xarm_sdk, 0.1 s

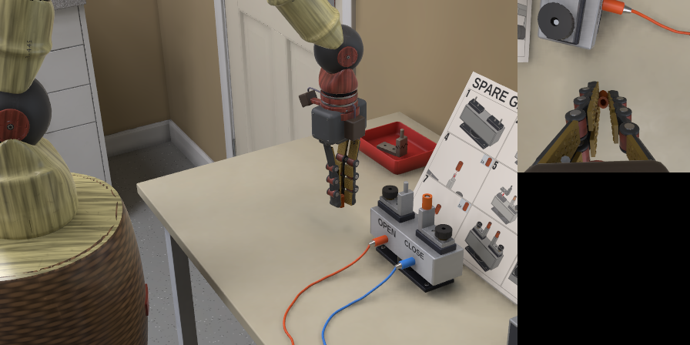R 564 107 88, 0 0 -100, -82 -58 0, 11. Base. Camera 308 -1229 871, 7 88 -47, 99 -11 -5
arm.set_servo_cartesian([564.0, 107.3, 88.2, 179.9, 0.0, -54.7])
arm.set_gripper_position(71)
base.move(0.0, 0.0, 0.0)

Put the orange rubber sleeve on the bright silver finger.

arm.set_servo_cartesian([564.6, 105.9, 144.8, 179.7, 0.4, -39.7])
arm.set_gripper_position(57)
base.move(0.1, 0.2, 0.0)
